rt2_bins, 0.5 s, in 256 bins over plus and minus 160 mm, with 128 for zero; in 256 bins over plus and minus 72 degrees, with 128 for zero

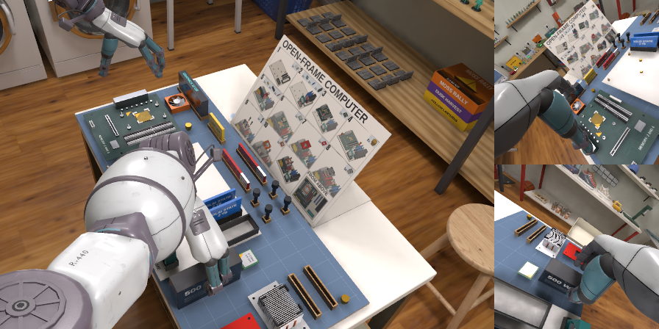R 671 -322 104, -1 0 -100, 11 -99 0, 58, tips 21 19 153, 30 97 155, 6 97 155. L 678 250 178, 1 0 -100, -95 31 -1, 119, tips 22 14 152, 30 -130 154, 6 -130 154. Camera 501 -738 926, 33 58 -75, 91 -41 8

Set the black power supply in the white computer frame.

0 128 128 119 128 128 128 132 128 128 128 128 128 128 128 128 128 128 128 128 128 128 128 0 128 128 128 128 128 128 128 128 128
